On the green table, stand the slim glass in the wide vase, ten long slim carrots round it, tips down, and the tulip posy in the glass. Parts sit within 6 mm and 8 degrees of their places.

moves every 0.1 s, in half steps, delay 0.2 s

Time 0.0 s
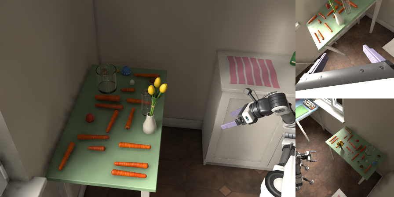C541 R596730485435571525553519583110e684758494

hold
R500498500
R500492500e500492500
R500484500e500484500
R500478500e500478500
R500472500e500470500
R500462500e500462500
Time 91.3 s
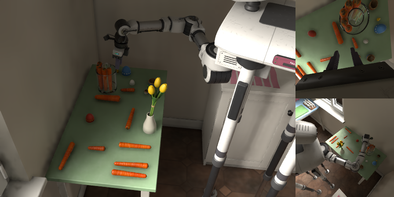C541 R471731580488599500516502599036e564681606

R534518411491432502500
R524520408491434505500e490540498
R517522406490434506500
R512526406491434508500
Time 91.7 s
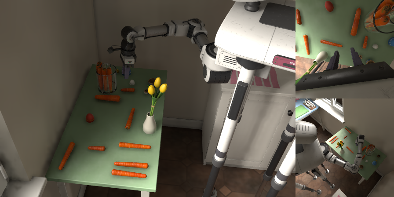C541 R481734562490599489465507593036e567685607

R508532404489434509500
R505544401489434512500
R505560404489436515500
R505580417489440515500
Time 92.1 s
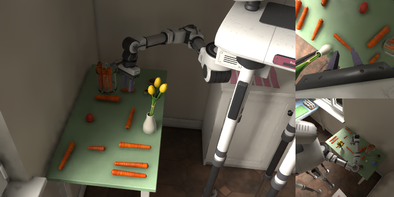C541 R484739542492597478424509564036e561694606

R504594434490448513500
R502596456493466511500
R501590476497482505500e500556484
R499570490498492504500
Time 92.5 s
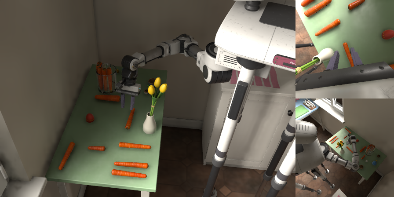C541 R485755523495594467403503525036e556707602

R500548497
R500524500
hold
R500500500
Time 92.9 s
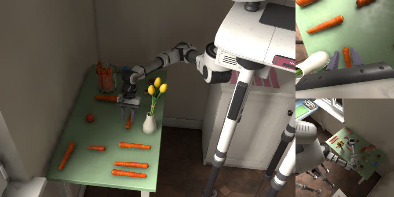C541 R485771520494593465401500516036e556716600

hold
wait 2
R499514496
R498530491
R498540488502500499500
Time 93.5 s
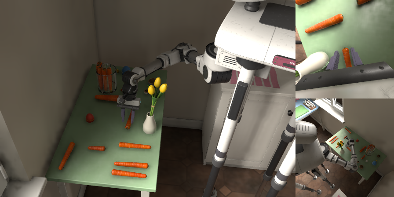C541 R485772520494593465401500516036e557716599

R499540490
R500536494
R500528497500500500497
R500516500
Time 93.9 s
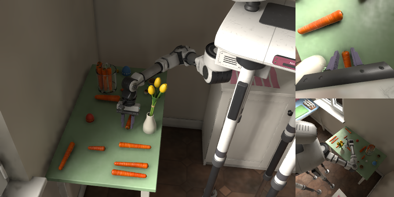C541 R485780517495594465401500516036e555719598

R500504500500500500496
hold
hold
R500500500500500500497
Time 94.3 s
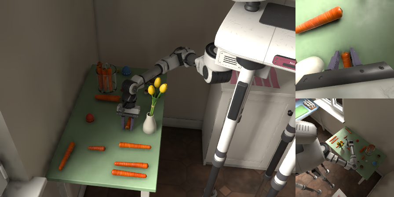C541 R485783517495594465401500516032e555721597

hold
R500500500500500500497
hold
R500500500500500500497
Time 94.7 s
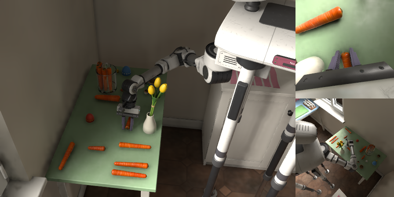C541 R485783517495594465401500516026e555721597

hold
hold
R500496500
R500480503
R500458506504500499500
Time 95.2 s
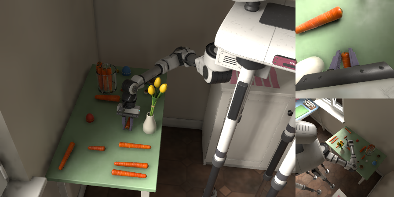C541 R485783517495594465401500516025e555721597

R503438513513500497496e482460510
R505424522520500496509e474446509
R506420535529500497500
R508424546536500493500
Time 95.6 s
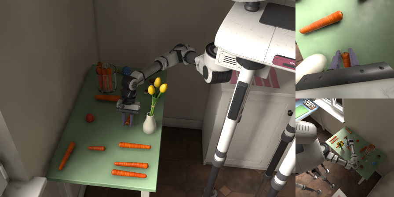C541 R485775519496595469401501516025e553716598

R510432558545500491500
R510442565550500491500
R508456559546500492500
R506472544535500494500
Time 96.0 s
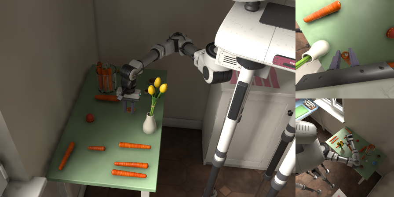C541 R487759529500600495401501516025e546698600

R504488526520500496500
hold
hold
hold
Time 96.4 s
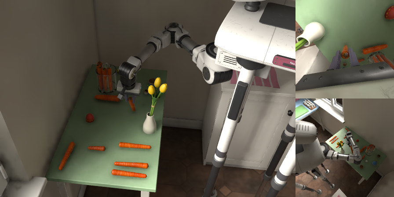C541 R488753539504598521401500516025e540686598

R500498500500500500504
R500494500
R500482500
R500466500
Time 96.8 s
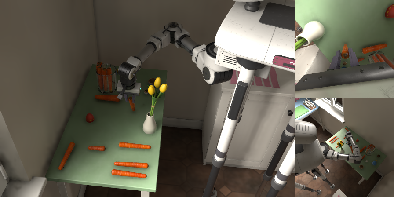C541 R488753539504598522401501516025e539686598

R498442507498506501500e511454504
R492420515497514505500e518432503
R485406529495532512500e533438508
R478406545494548518500
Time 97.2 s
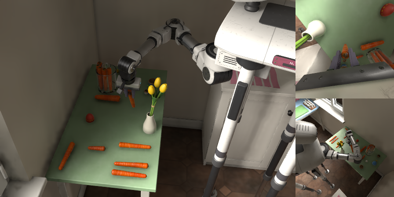C541 R488743540504598521402500519024e540680598

R474418556491556521500
R471430562491560521500
R468440564490562519500
R466448565487562519500
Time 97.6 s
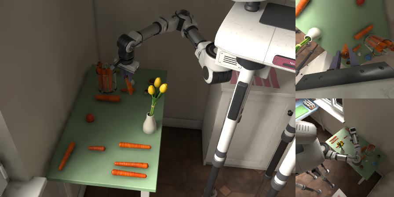C541 R483725550498599515416490553024e549670601

R466456568486562517500
R467458573486562517500
R465454577485562516500
R462452579483560514500
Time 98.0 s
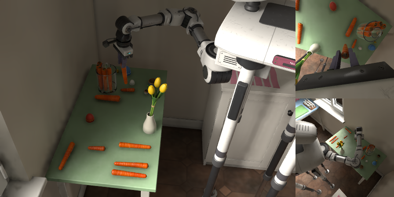C541 R475714564490599508451488586024e558667603

R462454579486550512500
R466458574489538509500
R473466557494522505500
R481476540
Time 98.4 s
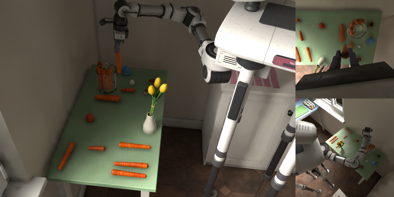C541 R467704581483599502490496599024e561666604

R491488521501502502500
hold
hold
hold
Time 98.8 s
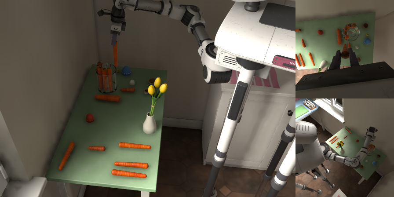C541 R464700589482598501498498600024e560665603

R495500515
R488498532499500498500
R481498548499502498500
R476502555500504497500
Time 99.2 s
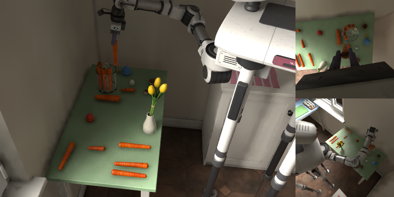C541 R463700591482598502498498600024e560665603

R479514552500504497500
R484524543
R491534526
R497542508
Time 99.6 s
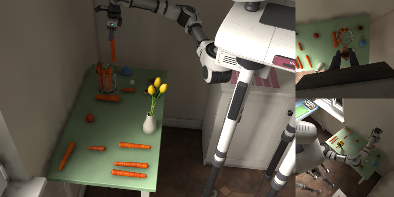C541 R458701601484599501500499600024e555665602

R500552500500502500500
R500564500
R500576500e505544509
R502586499
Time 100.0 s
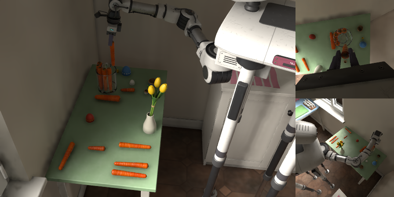C541 R457711604484599501501499600024e555670603

R502592499
R499588498
R500578500
R500564500
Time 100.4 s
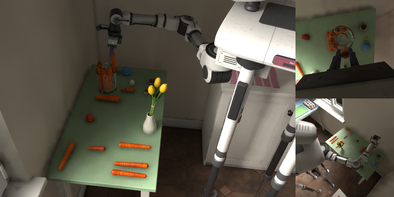C541 R458730603484599501501499600024e556680604

R500546500
R502530499500500500510
R500514500500500500507
R500504500
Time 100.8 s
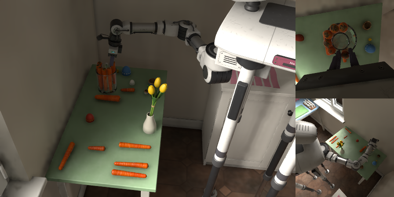C541 R457743603484599501501499600024e557686605

hold
hold
R501500502
hold
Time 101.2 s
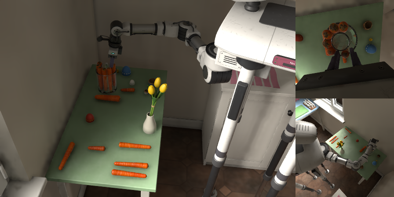C541 R457744603484599501501499600031e557687605

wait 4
R500478500
R500454500
R500426500
R499408498
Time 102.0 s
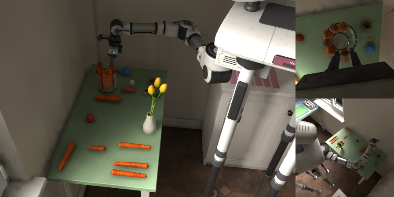C541 R458741603484599501501499600031e557687605

R501394492
R502388480500500500503
R503392461
R506402439e491454489
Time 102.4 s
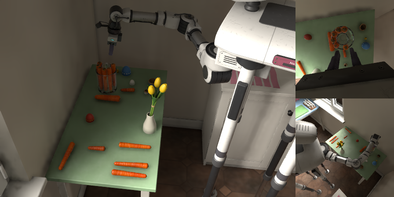C541 R458721602484599501501499600031e556677604

R510424416
R511448399
R512470387
R514486383
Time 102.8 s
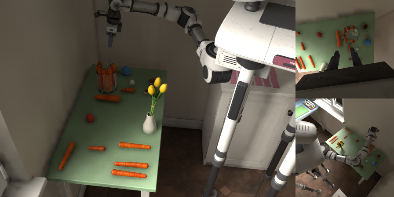C541 R460702588484599501501499600034e555666602

R515496382
R512500382
R512500382
R512500382500500500500
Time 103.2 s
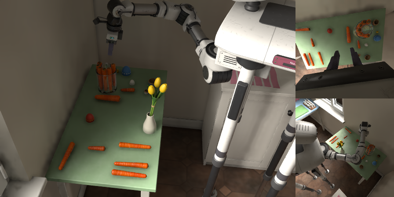C541 R463699563484599502501498600034e552662600

R514500381500500503500
R514502381498500504500
R512500382500500506500e449484465
R512500382500502506500
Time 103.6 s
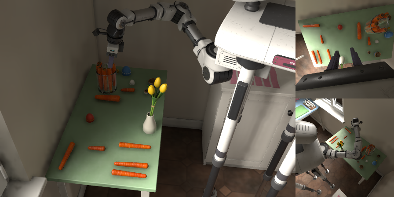C541 R466699537483598502501498600034e544657595

R512500382500502506500
R512500382500502506500e429504448
R512500382500502506500e424512441
R512502382500502506500
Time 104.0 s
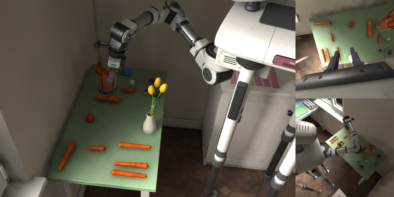C541 R469699512479598503503497600034e533652586

R512500382498502507500
R512500382498502507500e431508419
R511508383501502507500e430518415
R509522384499502508500
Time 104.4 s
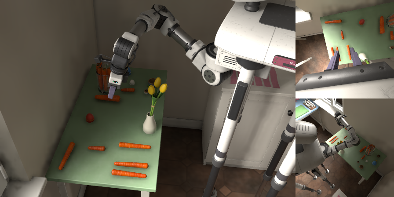C541 R472699486474597503505498600034e518651571

R510540392499502508500
R510560404498500507500
R506584427498500507500
R504602449498502507500
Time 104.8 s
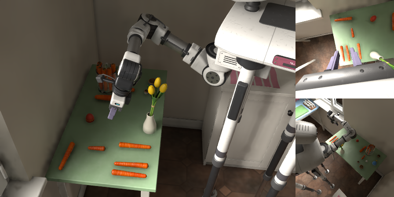C541 R474705462469595504506498600034e505653551

R502612472501502507500
R502616487501502507500
R500618497498502507500
R498618501
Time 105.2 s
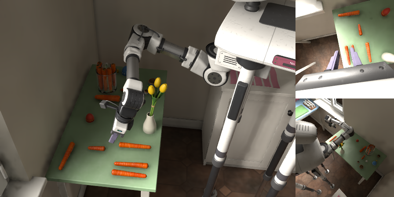C541 R475727453464593505508498600034e499660540

R500618500498500504500
R500616500500500506500
R500608500
R500594500500500503500
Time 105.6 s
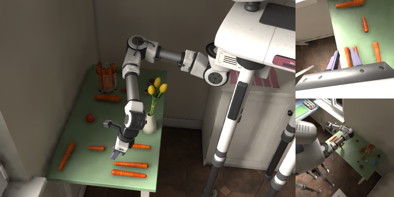C541 R476753452461592504509500600034e495672537

R501572502
R501550502
R500526500
hold
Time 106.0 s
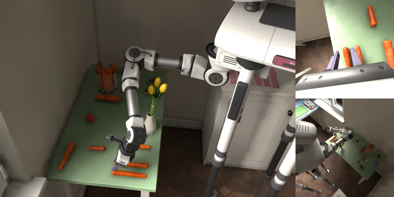C541 R476771452460591504509500600034e493684534

R500500500
hold
R498502501
R493512501
R486526499
R484536500
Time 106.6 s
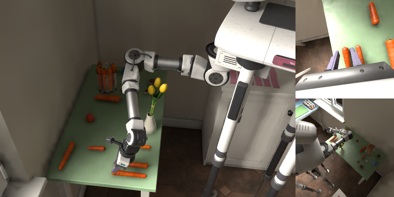C541 R476774452460591503509500600034e493686533

R487538500
R490534501
R497526500498500501497
R500514500
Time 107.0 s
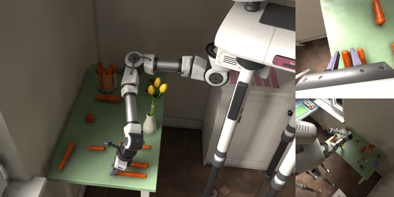C541 R473781452460591504509500600034e493690532

R500506500
hold
R500500500500500500497
hold
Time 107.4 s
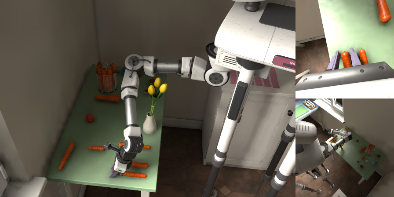C541 R473784452459591503509501600031e493693532

R500498500500500500497
hold
R500500500500500500497
hold
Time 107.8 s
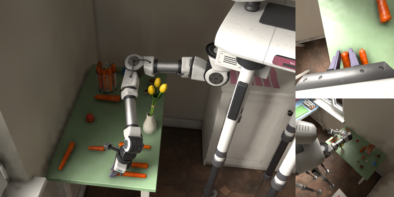C541 R473784452459591503509501600025e493693532

R500498500
R503480500500500497496
R506458500499500493509
R513436500498500486500
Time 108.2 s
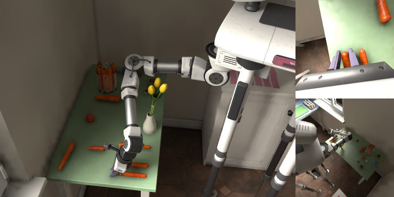C541 R473784452459591503509501600024e493693532

R523422499498500476500
R537420497497500463500
R549424495496502456500
R560432493496500446500
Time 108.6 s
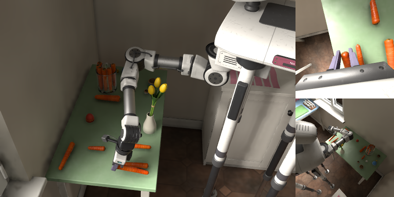C541 R476769452472596502509501600025e494686536

R567442493495500441500
R559458492496500449500
R543474495496500461500
R524490498497500479500
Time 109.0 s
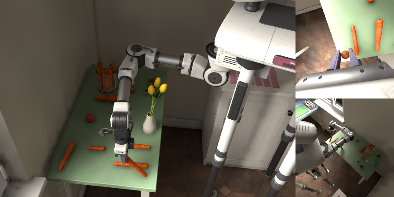C541 R489755451510599499509500600025e495684540

hold
R500500500
hold
R500500500500500500504
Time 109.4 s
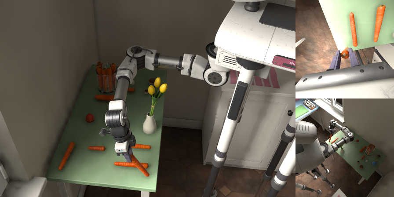C541 R493753451523597498509500600025e495687540

R500498500
R500492500
R498478501
R500460503
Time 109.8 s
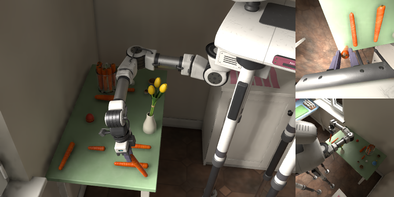C541 R493753450523597498509500600025e495687540

R500434513
R499414527502502499500
R497408552504512499500
R497416576508522501500
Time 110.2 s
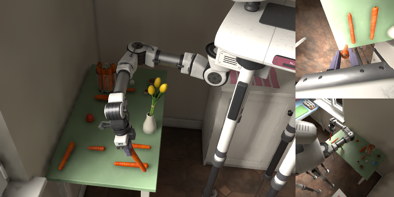C541 R493742453523597498509500600025e495682541

R495430596510530502500
R494446607514536504500
R494460616515542505500
R495470617515546505500e561468584
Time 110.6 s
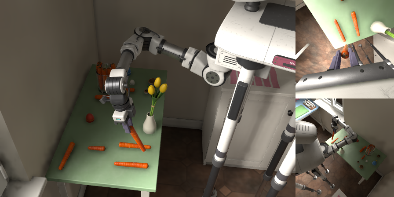C541 R492725470521598500527494596024e501671555

R495474620515550505500
R492474620516552507500
R493472619518554509500
R493472619516556510500
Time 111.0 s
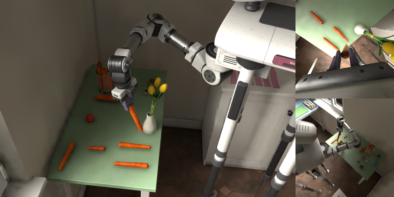C541 R490719495517598504559487580024e515662573

R493474619515556511500
R495474620515556511500e584472546
R495472620515554511500e581476539
R493472619513552512500e580476532
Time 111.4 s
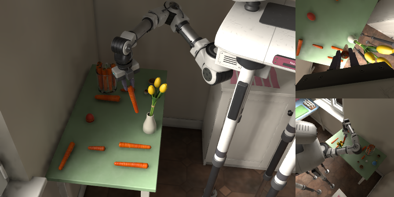C541 R489713521512599509587485547024e533654586

R493474619512550514500e577480526
R493474619510546512500
R493472619509542511500
R494472616508536509500
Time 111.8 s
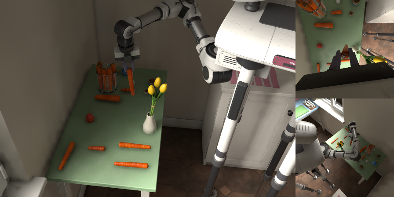C541 R487707547507599515599491508024e550649594

R496476609506526508500
R495480596505518506500
R497484574503510503500
R497488549
